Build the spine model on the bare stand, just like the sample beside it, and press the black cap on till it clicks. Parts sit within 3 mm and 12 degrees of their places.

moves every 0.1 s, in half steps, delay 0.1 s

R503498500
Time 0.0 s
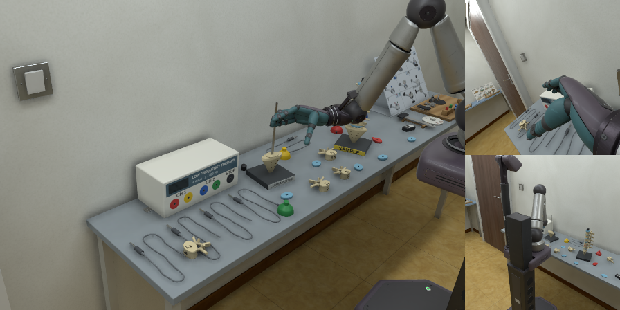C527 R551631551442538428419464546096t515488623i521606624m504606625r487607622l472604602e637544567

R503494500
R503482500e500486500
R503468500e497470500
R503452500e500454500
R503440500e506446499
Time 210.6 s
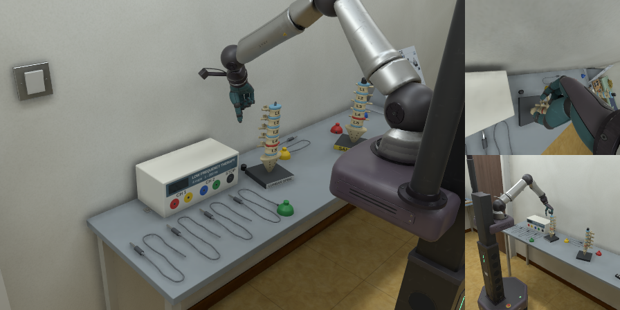C527 R514643598518597483508516598019t515523624i515570625m506544574r490540566l479539560e568534541

R506594529e473568527
R508592533e479570529
R511590535
R516588536
R516588536
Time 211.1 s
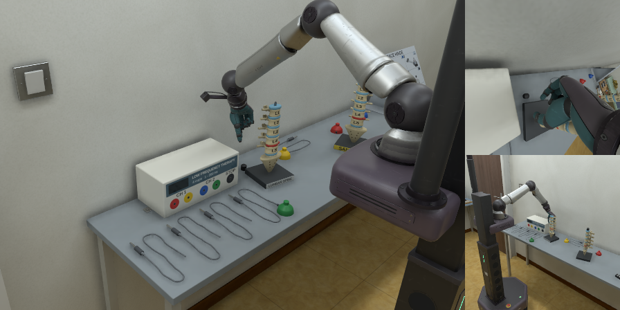C527 R515664605518597483508516598019t515523624i515570625m506544574r490540566l479539560e563549548

R515580533
R513570529
R512556524
R510546520
R508536516
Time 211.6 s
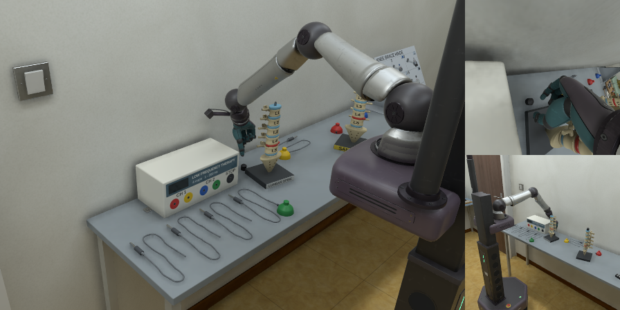C527 R518681612518597483508516598019t515523624i515570625m506544574r490540566l479539560e561565553

R508526513
R505514506
hold
hold
hold
hold
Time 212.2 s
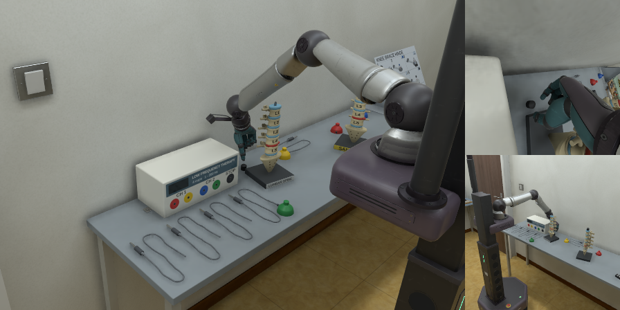C527 R519686615518597483508516598019t515523624i515570625m506544574r490540566l479539560e561570554

hold
R498498499
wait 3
R503504500
R506512502
R508524503
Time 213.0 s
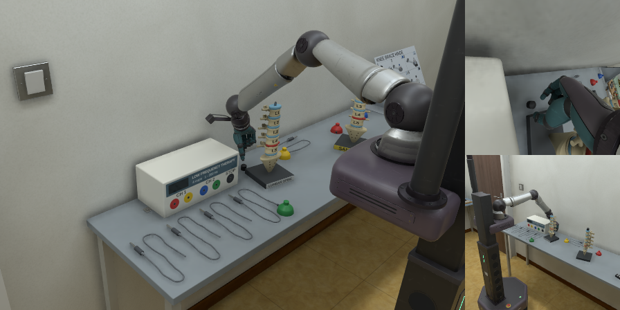C527 R519686615518597483508516598019t515523624i515570625m506544574r490540566l479539560e561571554

R506530505
R505532504
R505532504500500500500
R504530501e488530496
R503524502e492526497
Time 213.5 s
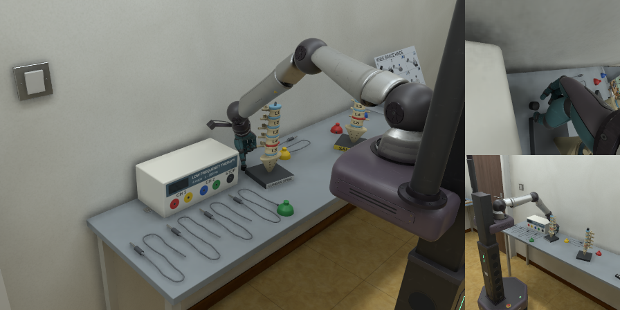C527 R520692616518597483508516598019t515523624i515570625m506544574r490540566l479539560e561577555

R503516500
R501510498t500506500i500495500
R501506496t500512500i501489500
R499502494t500512500i501489500
R501498496t500503500i500496500
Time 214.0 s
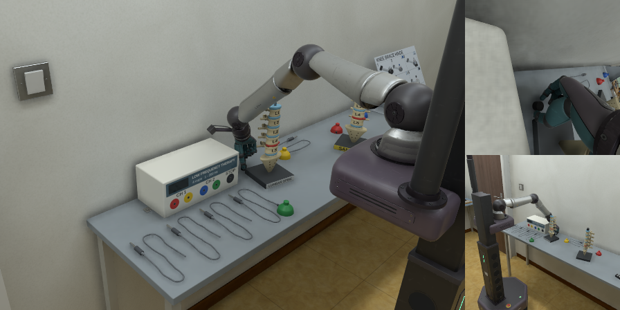C527 R520696616518597483508516598015t515526624i515568625m506544574r490540566l479539560e560580554

Rt500504498i500495498m500500499r500500499l500500499
Rt501510496i501490496m500500497r500500497l500500497
Rt502513495i502488495l501500497
Rt501513496m500500497r500500497
Rt501513496i502487496m500500497r500500497l501501497
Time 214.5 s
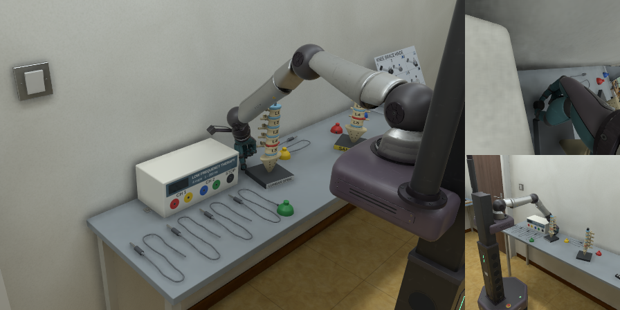C527 R520696615518597483508516598007t515531624i515563625m506544572r490540564l479539558e560580554

Rt500511497i501489497m500500497
Rt500505499i500495499m500500497r500500497
Rm500500497r500500497l500500498
Ri501494499m500500497r500501498
Rm500500497l500501498
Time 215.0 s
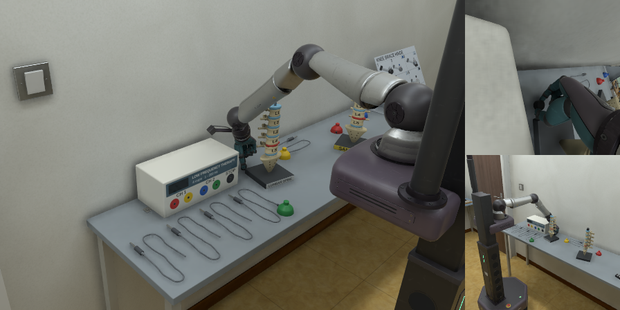C527 R520696615518597483508516598008t515531624i515564625m506544568r490540560l479540554e560580554

hold
Rr499502499
hold
hold
R501490498
R500480497
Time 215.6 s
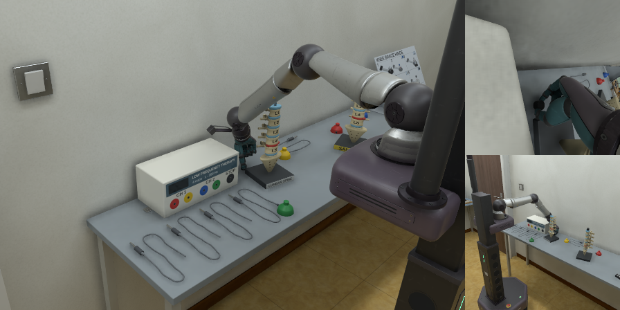C527 R520696615518597483508516598008t515531624i515564625m506544565r490542558l479541552e560580554

R501464496
R497450493
R495432486
R491418479
R488406469
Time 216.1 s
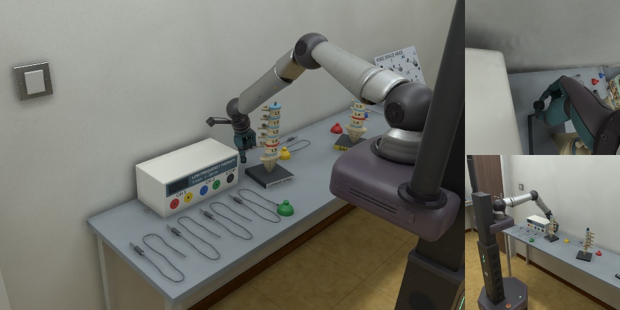C527 R519686614518597483508516598008t515531624i515564625m506544565r490542558l479541552e561572554

R485400462e500414476
R486394458
R489392457
R493390463t500507499i501492498
R498388469498502499500t500508498i501491497m500501499r500500499
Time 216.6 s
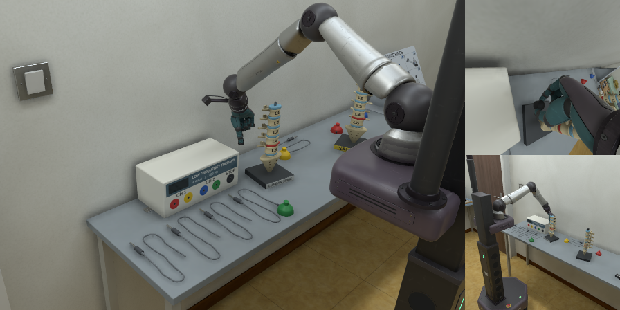C527 R516663605518597484508515599008t515531624i515564625m506544565r490542558l479541552e562552549

R504386481498506499500t501510498i502489497m500501498l500501499
R509386491498508499500t501511497i502488497r500501498
R516386502500512500500t501513496i502487496e528444476
R522386511500514500500t501513496e526450477
R529388518500516500500t501509497i501491497e527456480
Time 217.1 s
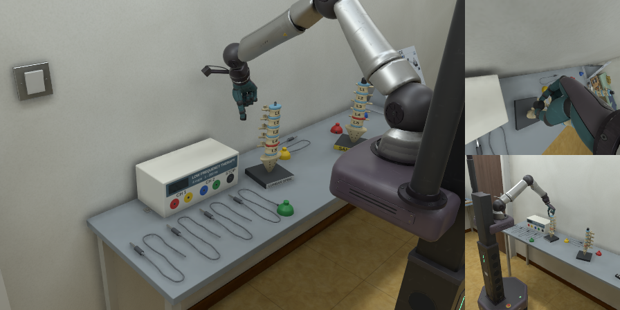C527 R516640603517597483513515598008t515531624i516563625m507545563r490543556l478542551e569536543

R534392522498518499500t500505499i500495499
R550398519498522499500m500500501r500500501
R566410511500524500500i501494498l500499501
R585434495500524500500m500500502r500499501
R598460480500524500500
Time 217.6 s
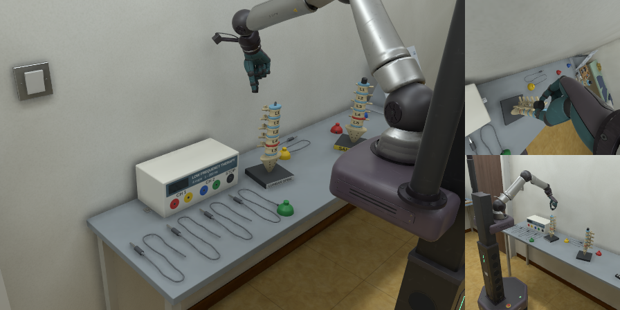C527 R527615606514597480529515594008t515531624i515564625m507545564r490543557l478542552e576526538

R605488467500524500500
R605506460500522500500
R597520462498520499500
R582524468498518499500
R548522485500514500500
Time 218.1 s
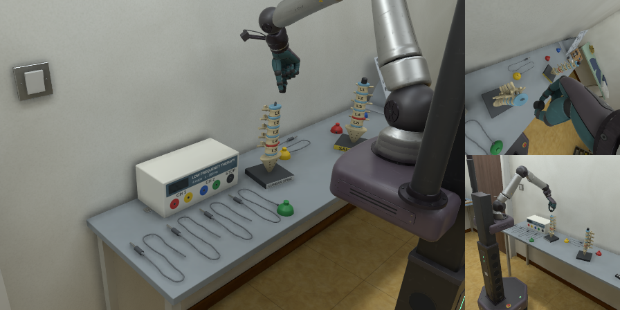C527 R549614599510597478545516588009t515531624i515564625m507545565r490542557l478541552e588515531

R514518501500510500500
R495510506e484510508
hold
hold
hold
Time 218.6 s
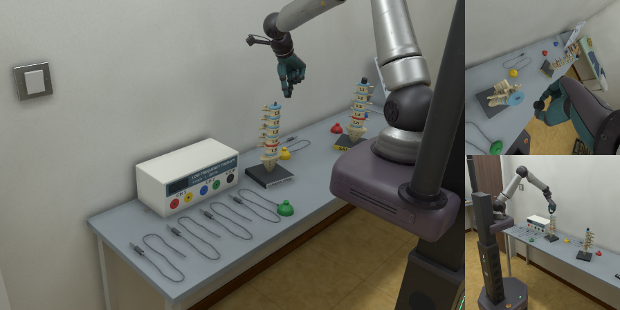C527 R552617599509597477550516585009t515531624i515564625m507545565r490542557l478541552e588515531

hold
R490502503
R477504508
R466506513
R461508516
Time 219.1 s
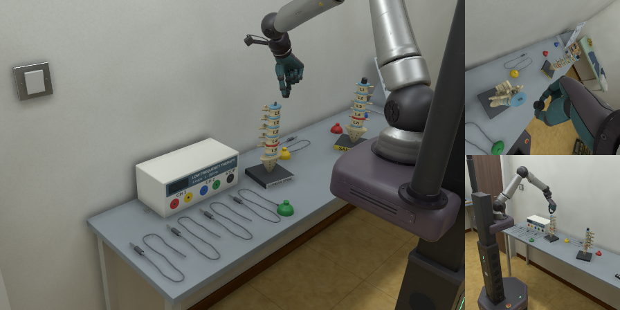C527 R551618600509597477550516585009t515531624i515564625m507545565r490542557l478541552e587516532

R465510514
R472512512
R484512505
R493510503
R499510502
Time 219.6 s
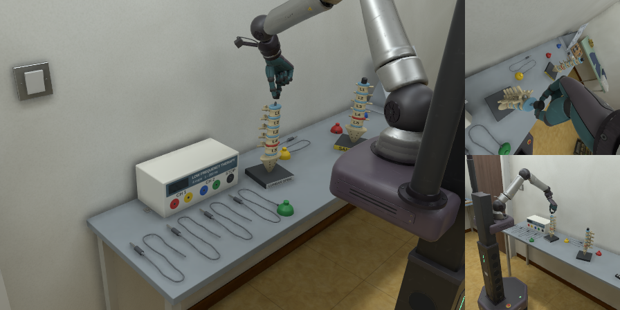C527 R543620603509597477550516585009t515531624i515564625m507545565r490542557l478541552e583521536

R500510500
R501510498
R501510498
R501510498
R501510498
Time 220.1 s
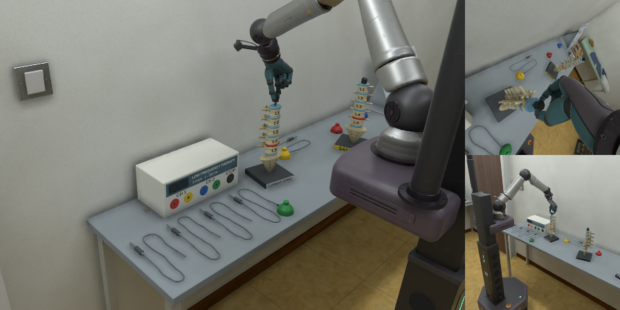C527 R543623603509597477550516585009t515531624i515564625m507545565r490542557l478541552e582522537

R501512498
R501512498
R501510498
R501506498
hold
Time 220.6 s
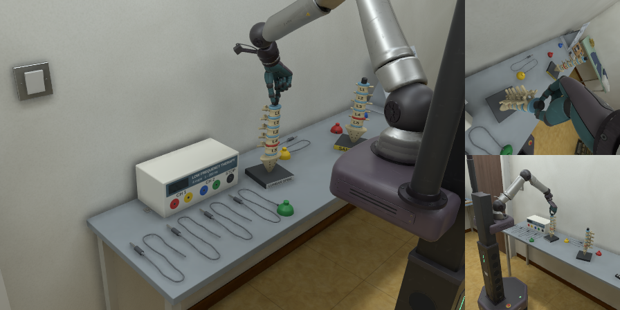C527 R543626603509597477550516585009t515531624i515564625m507545565r490542557l478541552e581523538

hold
hold
Rt500503499i500497499
Rt501500500i500499500
Rt500498500i500502500
Rt500496500i500504500
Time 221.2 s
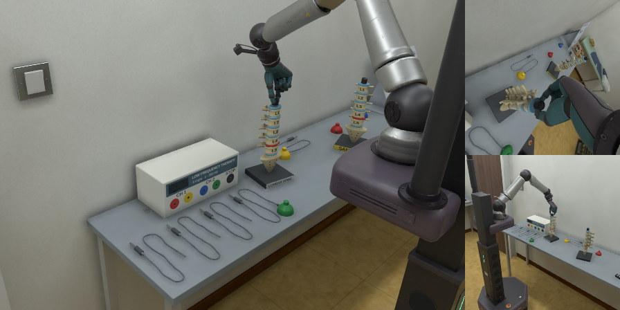C527 R543626603509597477550516585009t515530624i515564625m507545565r490542557l478541552e581523538

Rt500495500i500504500
Rt500495500m500500501r500500501l500500501
Rm500499505r500500502l500500503
Ri500501500m500500506r500497504l500500503
R504494498502502501500m500500503r500498506l501498505
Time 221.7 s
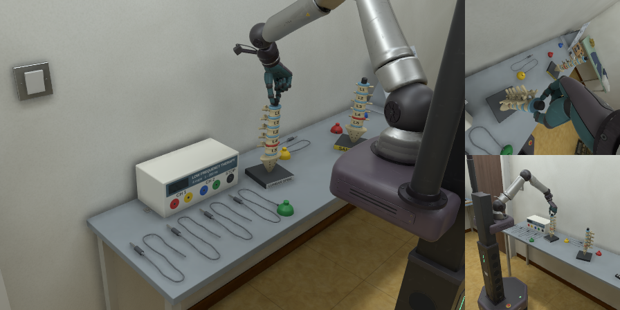C527 R543626603509597477550516585017t515524624i515569625m507545566r490542558l478541553e581523538

R504484498504502505500m500500502
R505478496512502511500m500500502
R506476495520504520500r500500502l500500502
R509480494526504526500m500500502
R510486493529504528500m500500502
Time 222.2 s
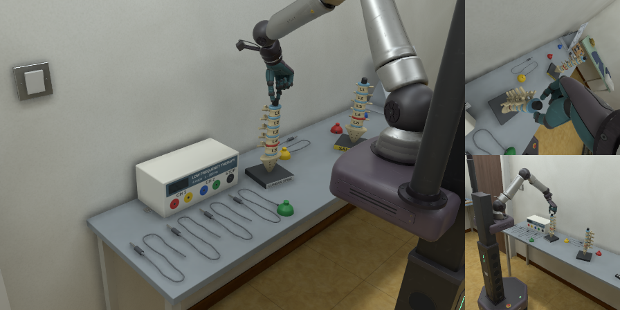C527 R543623603503599483550513585018t515524624i515570625m507544572r490540564l478539558e583519535

R510492493529504528500
R507494493530504529500l501500500
R507496493529502528500m499499501
R507496493524502525500
R507498493516502519500
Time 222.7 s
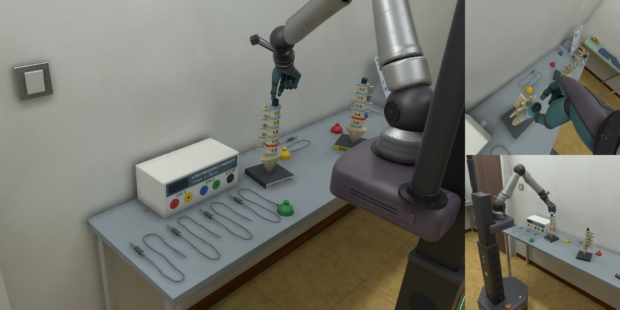C527 R544621603480598506551505586018t515524624i515570625m507544574r490540565l479539559e587511525

R504498495509500511500r500501501
hold
hold
Rt500512500i500489500
hold
